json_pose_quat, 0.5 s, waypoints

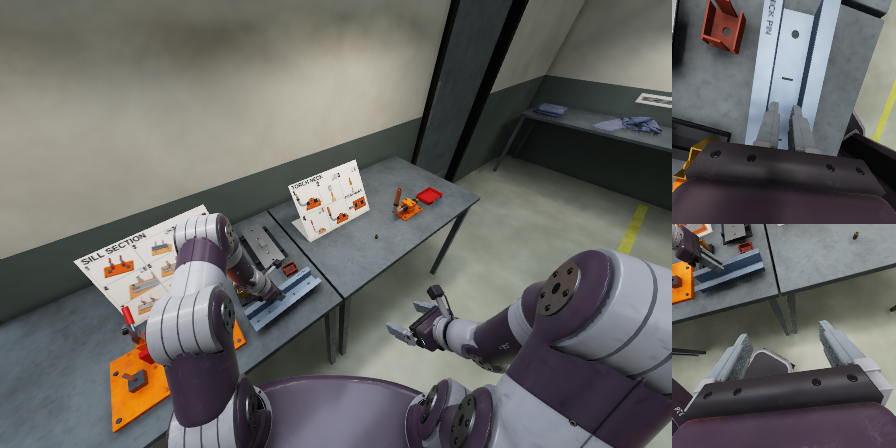R 294 -176 1111, 55 41 -73, 59 -81 -1, 94. L 454 232 919, 27 -26 -93, -71 -71 -1, 18. Base. Camera 24 3 1707, 73 2 -69, 3 -100 0
{"right": {"position": [0.294, -0.176, 1.111], "rotation": [0.116, -0.885, -0.288, -0.347], "gripper": 0.094}, "left": {"position": [0.454, 0.232, 0.919], "rotation": [0.070, 0.907, -0.376, 0.176], "gripper": 0.018}, "base": [0.000, 0.000, 0.000]}

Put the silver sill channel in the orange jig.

{"right": {"position": [0.295, -0.176, 1.111], "rotation": [0.116, -0.885, -0.288, -0.348]}, "left": {"position": [0.463, 0.222, 0.884], "rotation": [0.070, 0.906, -0.377, 0.177]}}
